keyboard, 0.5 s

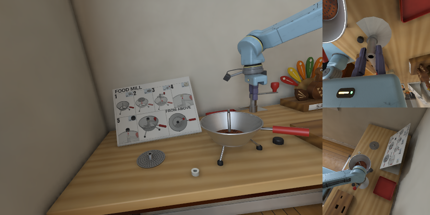R 348 172 586, 0 100 1, 21 -1 98, 21. Camera 338, -4 26 96, 99 17 0

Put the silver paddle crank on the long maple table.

> d16 f81 w11 q2 x9
